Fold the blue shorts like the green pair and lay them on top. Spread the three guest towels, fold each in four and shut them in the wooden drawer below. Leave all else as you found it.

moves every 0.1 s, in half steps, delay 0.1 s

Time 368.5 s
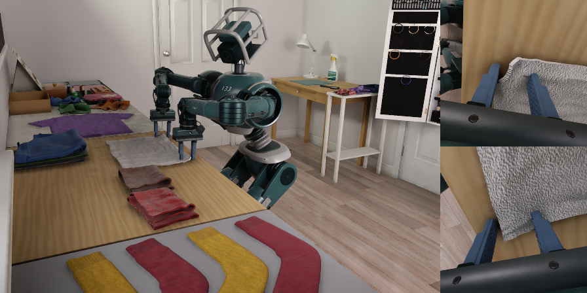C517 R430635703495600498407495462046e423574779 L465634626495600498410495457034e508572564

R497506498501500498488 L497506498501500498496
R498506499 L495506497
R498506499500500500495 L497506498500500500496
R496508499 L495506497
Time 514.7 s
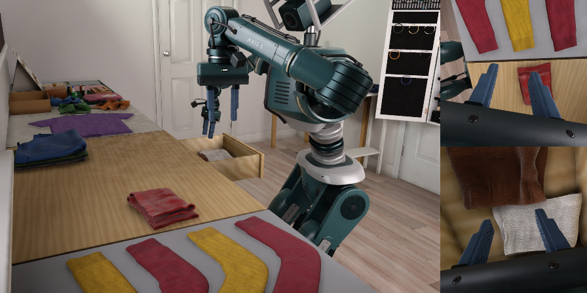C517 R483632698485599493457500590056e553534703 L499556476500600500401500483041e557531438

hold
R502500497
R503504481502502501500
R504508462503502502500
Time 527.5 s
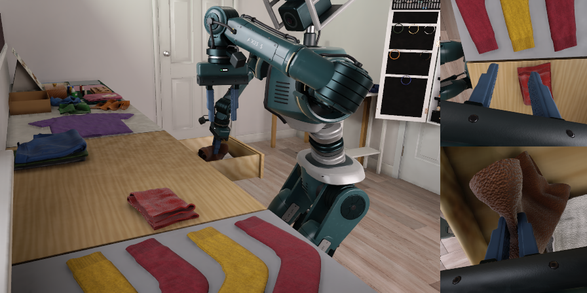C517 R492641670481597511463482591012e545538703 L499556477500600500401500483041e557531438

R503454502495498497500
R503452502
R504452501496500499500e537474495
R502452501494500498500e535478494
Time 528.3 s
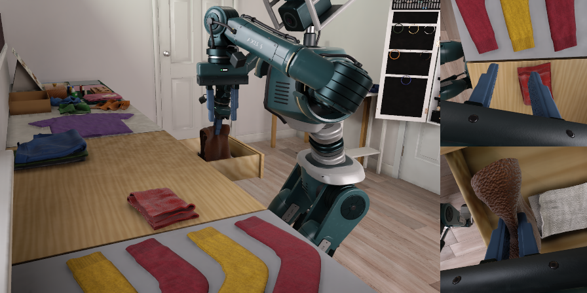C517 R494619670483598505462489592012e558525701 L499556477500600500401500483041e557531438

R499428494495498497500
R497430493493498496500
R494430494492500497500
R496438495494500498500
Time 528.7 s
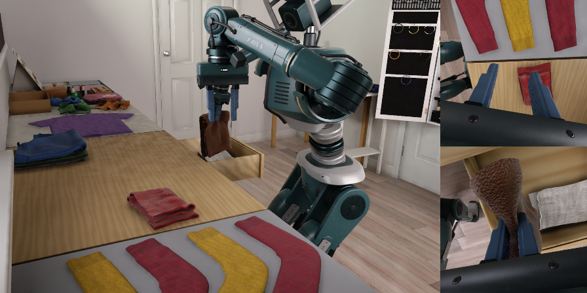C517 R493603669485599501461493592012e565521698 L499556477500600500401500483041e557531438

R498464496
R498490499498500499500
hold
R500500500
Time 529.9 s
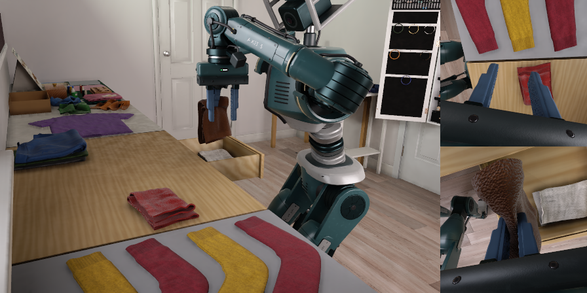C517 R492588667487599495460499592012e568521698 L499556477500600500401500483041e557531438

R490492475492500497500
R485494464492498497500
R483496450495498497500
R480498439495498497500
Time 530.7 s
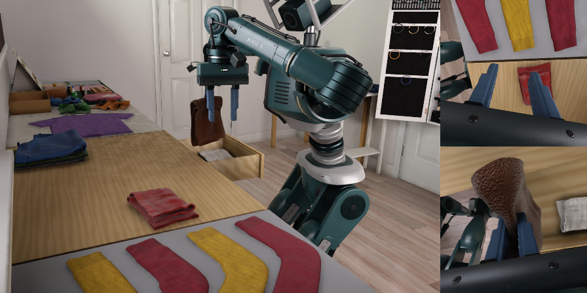C517 R485585647491599487458508591012e548533702 L499556477500600500401500483041e557531438

R477498411492500497500
R479498412492498497500e389588458
R481498413492498497500e398568447
R483498417492498497500e412552444
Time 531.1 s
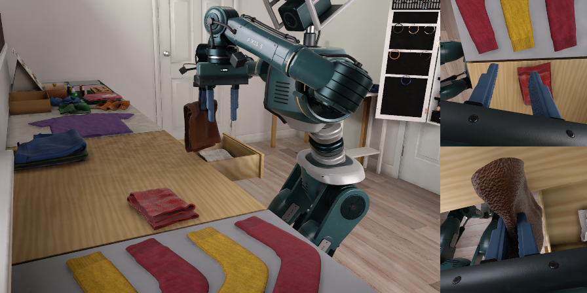C517 R480584627493598483458513590012e523554697 L499556477500600500401500483041e557531438

R487500422492498497500e427538447
R491500430491498499500e443520453
R495500435491498499500e455506463
R497500438491498496500e461502465
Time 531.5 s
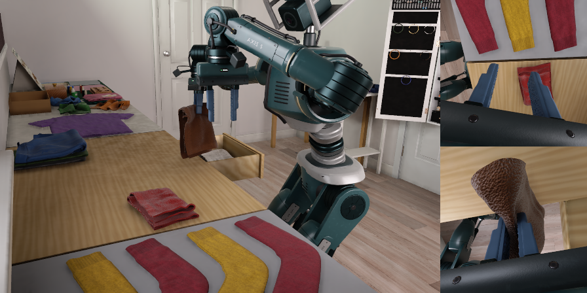C517 R478584610495597478457518589012e506563685 L499556477500600500401500483041e557531438

R499500440489498495500
R500502442489498495500
R500502442488498497500
R500502442488498497500
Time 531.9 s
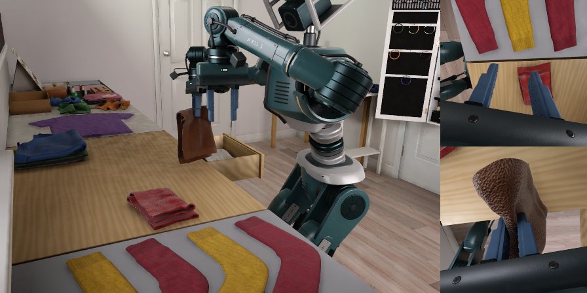C517 R478584597499596472457525587012e498565677 L499556477500600500401500483041e557531438

R500504442489498495500
R501504443491498496500
R502504446491498496500
R504504447489496495500
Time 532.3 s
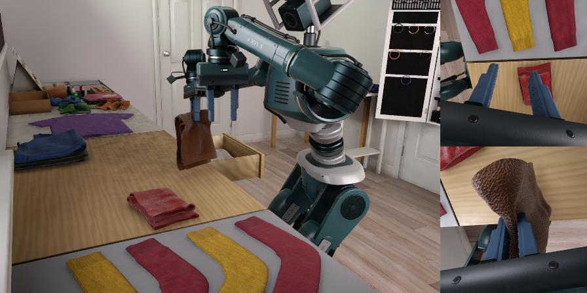C517 R478585584502594465456532584012e492568669 L499556477500600500401500483041e557531438

R504504450489498495500
R507506449489498495500
R508506452491498496500
R504502472494498498500
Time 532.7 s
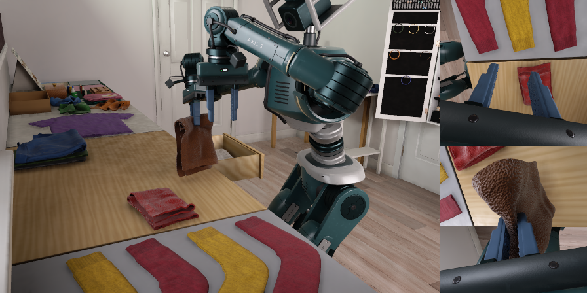C517 R479586573506591459456540581012e489572661 L499556477500600500401500483041e557531438

R501500491
hold
hold
hold
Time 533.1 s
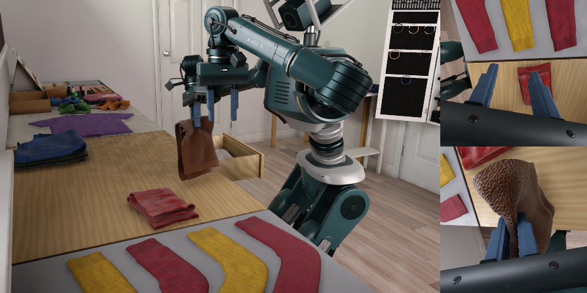C517 R479586569507590457456542579012e488573659 L499556477500600500401500483041e557531438

hold
hold
hold
hold
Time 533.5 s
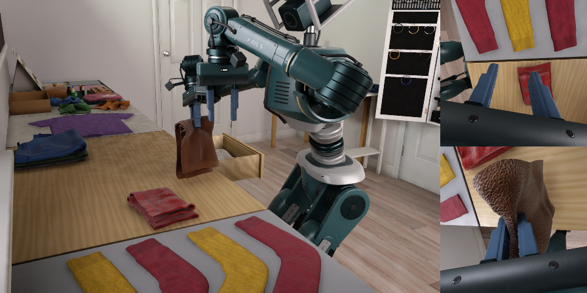C517 R479586569507590457456542579012e488573659 L499556477500600500401500483041e557531438

hold
hold
hold
hold
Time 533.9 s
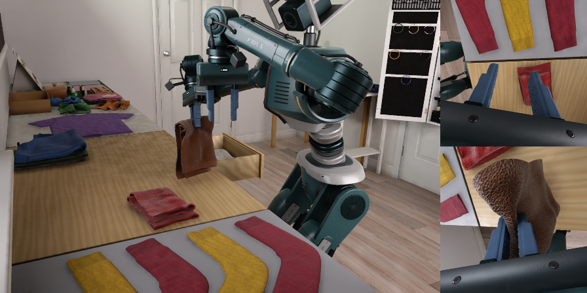C517 R479586569507590457456542579012e488573659 L499556477500600500401500483041e557531438

hold
hold
hold
hold
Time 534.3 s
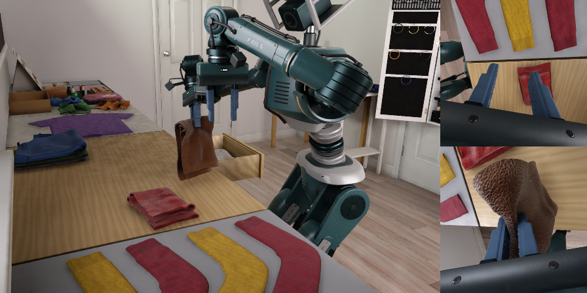C517 R479586569507590457456542579012e488573659 L499556477500600500401500483041e557531438

hold
hold
hold
hold
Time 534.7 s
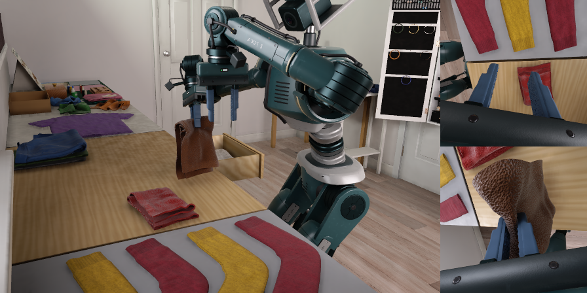C517 R479586569507590457456542579012e488573659 L499556477500600500401500483041e557531438

hold
hold
hold
hold
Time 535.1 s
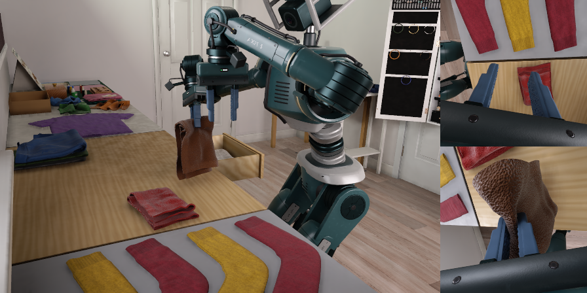C517 R479586569507590457456542579012e488573659 L499556477500600500401500483041e557531438

hold
hold
hold
hold
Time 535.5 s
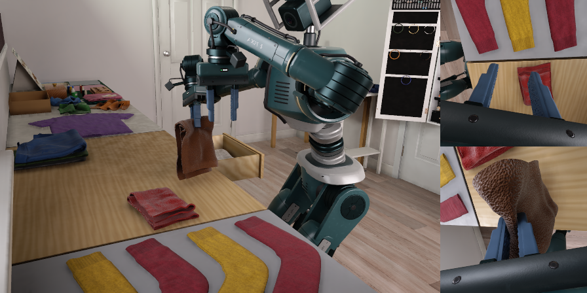C517 R479586569507590457456542579012e488573659 L499556477500600500401500483041e557531438

hold
hold
hold
hold
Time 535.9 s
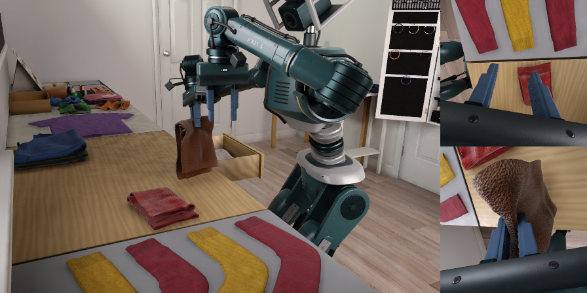C517 R479586569507590457456542579012e488573659 L499556477500600500401500483041e557531438

hold
hold
hold
hold
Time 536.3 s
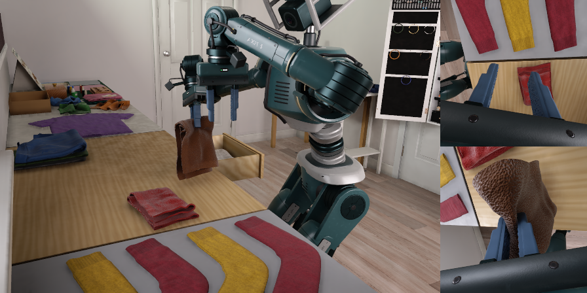C517 R479586569507590457456542579012e488573659 L499556477500600500401500483041e557531438

hold
hold
R502512497497500498500
R502524494494500498500
R502526494492498497500
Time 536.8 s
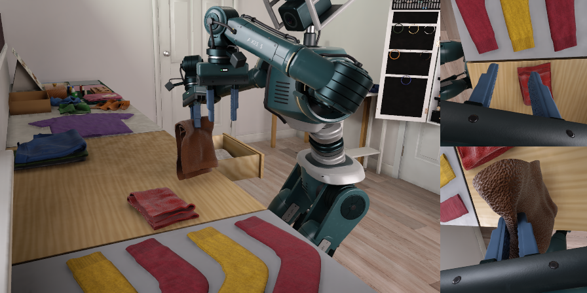C517 R480587569507589456456543579012e488573659 L499556477500600500401500483041e557531438

R502522497492498497500
R499520502494500498500
R498516506494500498500
R494512513495498497500
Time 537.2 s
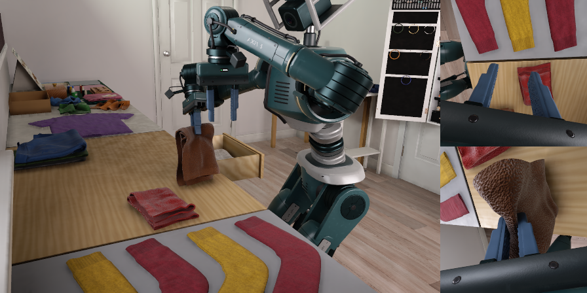C517 R480593568509587452456547577012e491577661 L499556477500600500401500483041e557531438

R492512519495498497500
R488512526495500497500
R487510527
R487508527497500498500
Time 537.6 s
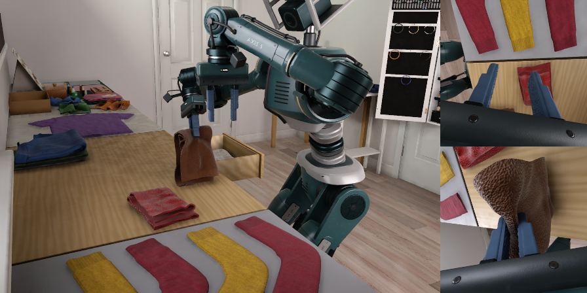C517 R478595572511585449457550575012e495578666 L499556477500600500401500483041e557531438

R489510528495498497500
R489512528
R487510527
R488510526
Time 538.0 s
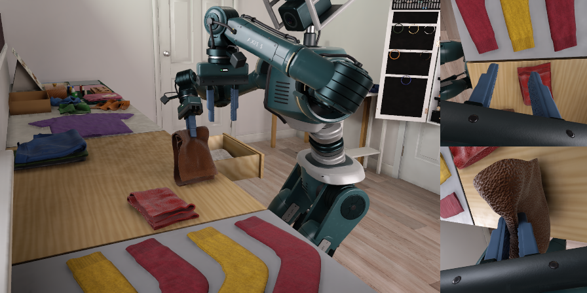C517 R475598578513584447457553573012e499578671 L499556477500600500401500483041e557531438

R487510527
R487510527497500501500
R489512528
R489512528498500499500
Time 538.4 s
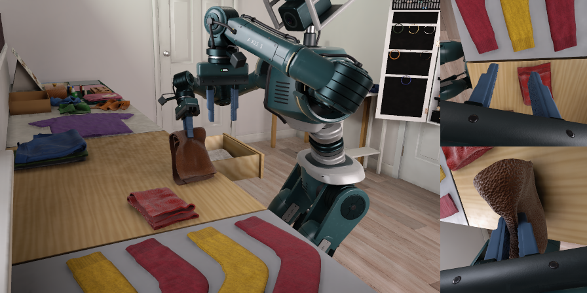C517 R472600584513584446457553573012e502577675 L499556477500600500401500483041e557531438

R487510527
R488512526
R487514527
R487514527500500500500
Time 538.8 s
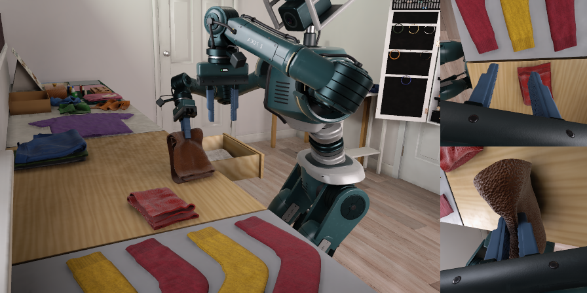C517 R469603590513583446457554573012e506577679 L499556477500600500401500483041e557531438

R488516526502500501500
R488518526504500501500
R490518527504500501500
R490518527503500502500
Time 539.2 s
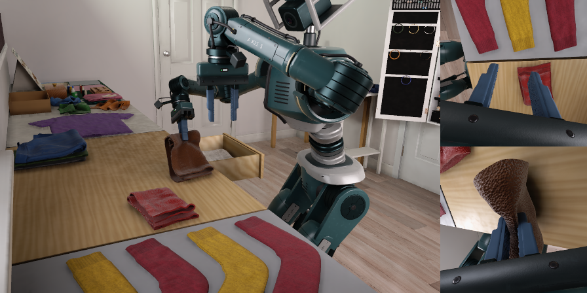C517 R466606596512584447457552574012e508576681 L499556477500600500401500483041e557531438

R488520526503500502500
R489520524503500502500
R489520524503502502500
R489520524504502501500
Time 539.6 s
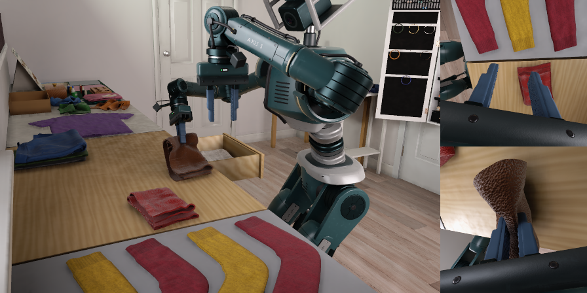C517 R463611602511586450456549575012e510576683 L499556477500600500401500483041e557531438

R489520524506500502500
R489520524507500504500
R490520522508502506500
R490520522511502505500
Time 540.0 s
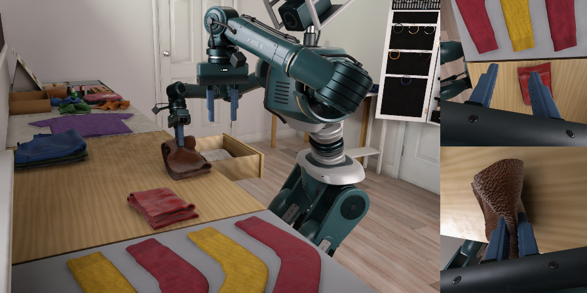C517 R461615607509588453456545577012e511575684 L499556477500600500401500483041e557531438

R488520521513502506500
R488520521513502506500
R490520522513502506500
R490520522513502506500
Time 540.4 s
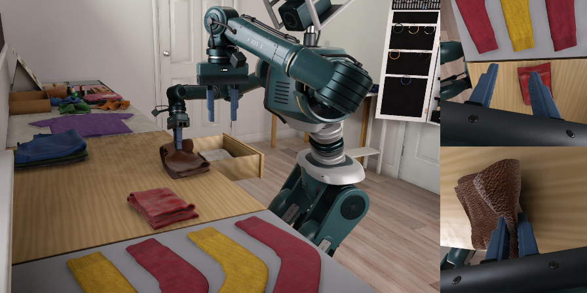C517 R459620612504592461455537582012e512575685 L499556477500600500401500483041e557531438

R491518521513502506500
R491518521513502506500
R491516521514502507500
R491516521517502507500
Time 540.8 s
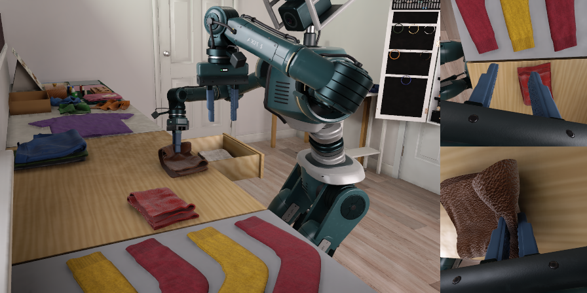C517 R456624616500595469455527585012e512575685 L499556477500600500401500483041e557531438

R491516521519502508500
R492516519518504509500
R492512516516502508500
R495506511511502505500
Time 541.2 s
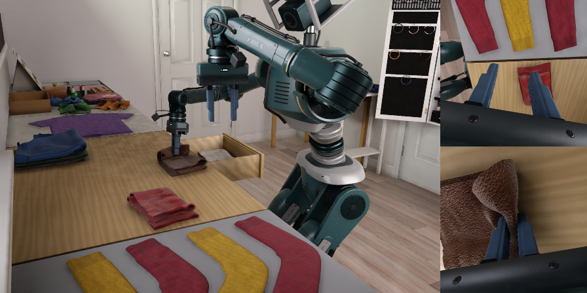C517 R454628621493598482456513589011e512575685 L499556477500600500401500483041e557531438

hold
hold
R500500500500500500506
R499500502501500498510
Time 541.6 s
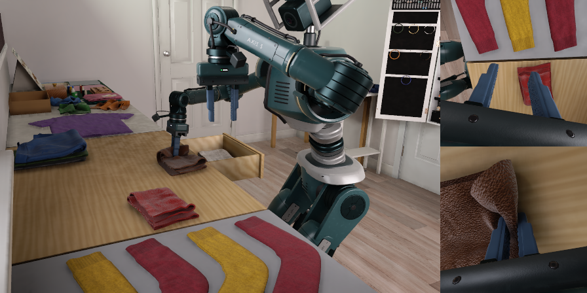C517 R454628622491599486456509590011e511575684 L499556477500600500401500483041e557531438

R499500502501500498504
R499498502503498499503
R499496504
R498496503500500500513
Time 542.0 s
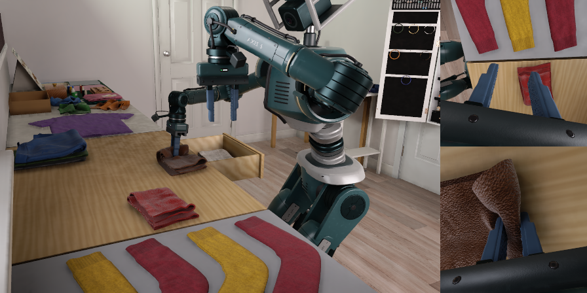C517 R454628622492599487456508589020e511575684 L499556477500600500401500483041e557531438

R497496505500500500500
R497496505503500499505
R497496505
R496496507503500499500
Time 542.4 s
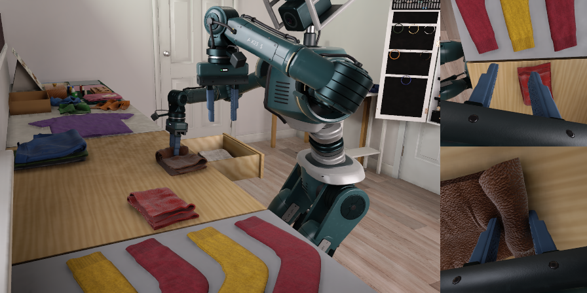C517 R453627624492599488456507589038e511575684 L499556477500600500401500483041e557531438

R494496513503500499500
R492498519506500499500
R490498522506502499500
R487496523506502499500
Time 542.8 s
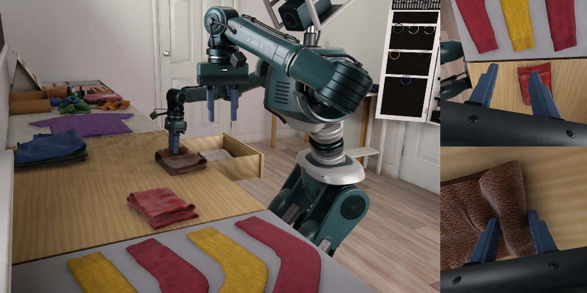C517 R452627626493599491456505590038e510574684 L499556477500600500401500483041e557531438

R486494524506500499500
R489494524506500499500
R491492521506500499500
R493490517504500498503
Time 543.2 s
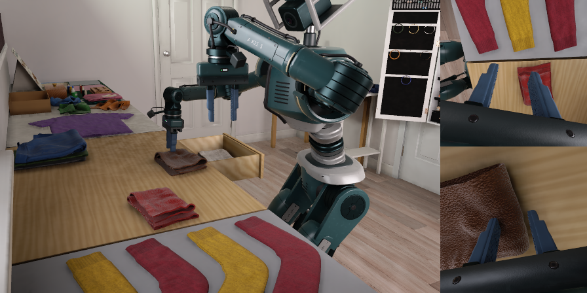C517 R449626631494600495456502590038e510573684 L499556477500600500401500483041e557531438

R496484514
R497476512501500498504
R498470511502500497500
R499468509
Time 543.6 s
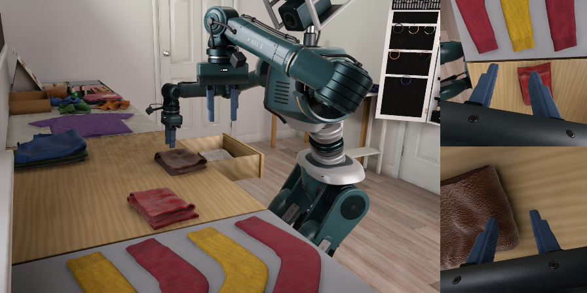C517 R448622635495600497456501590043e509571685 L499556477500600500401500483041e557531438

R499466504502500497500
R502466501502500497505e489486498
R506466494e493486500
R513468492e496486502
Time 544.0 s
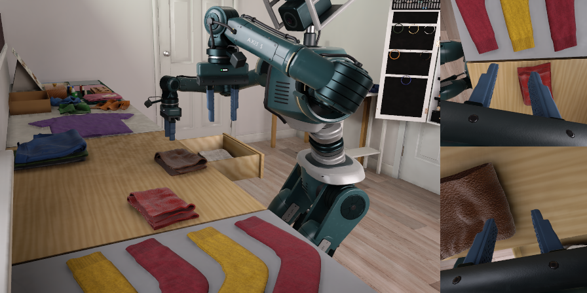C517 R448615636497600498456500590048e507569684 L499556477500600500401500483041e557531438

R518470488501500498500
R521470483501500498504
R524468478
R531466475501500498500
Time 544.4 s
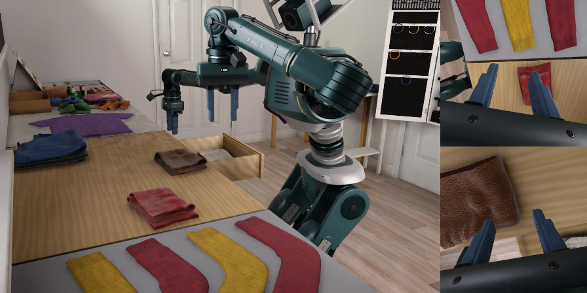C517 R451608633498600499456500590052e507566685 L499556477500600500401500483041e557531438

R536466471
R538466468499500497504e492488497
R543466464e490472501
R540468464e488468500
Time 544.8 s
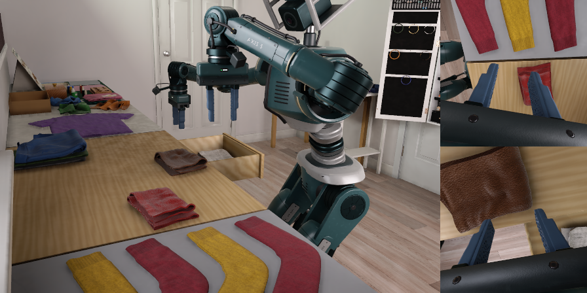C517 R459600627499600500456500590056e506565684 L499556477500600500401500483041e557531438

R527482477e491480496
R510496492
hold
hold
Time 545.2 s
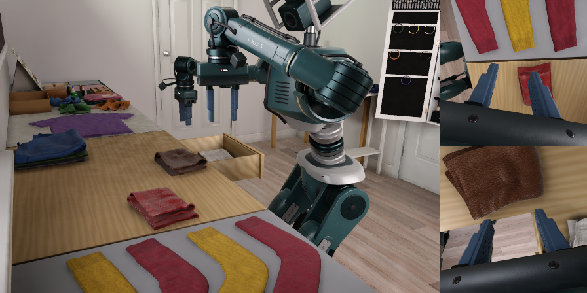C517 R465596622500600500456500590056e504560684 L499556477500600500401500483041e557531438

R488514504499498497500
R478528507498496496503
R476534508495494497500
R477532509494494498500
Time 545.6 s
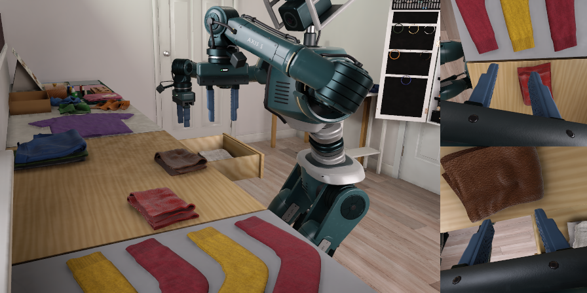C517 R463599623501600499455502589056e504561684 L499556477500600500401500483041e557531438

R477532509495494497500
R477532509497494498500
R476534508497494498500
R477532509497496498500
